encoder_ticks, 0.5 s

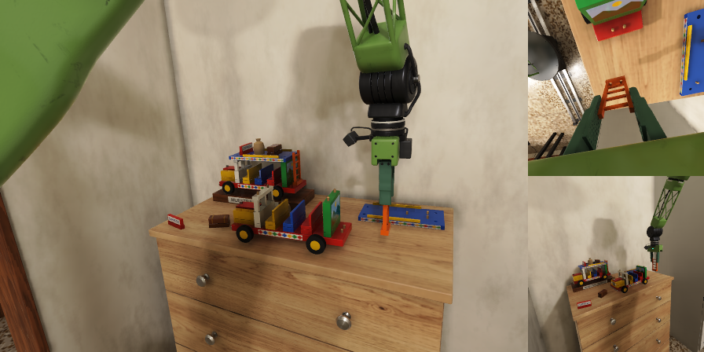R joints 10 41 105 -1 34 -102, 831 -133 140, 0 -1 -100, 100 6 0, 43. Torso joints 816. Base. Camera 148 -239 391, 83 49 -27, 49 -87 -8
2157,2513,3244,2038,2433,885,43,816,0,0,2048

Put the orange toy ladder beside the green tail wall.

2080,2522,3223,2044,2445,955,30,816,0,0,2048
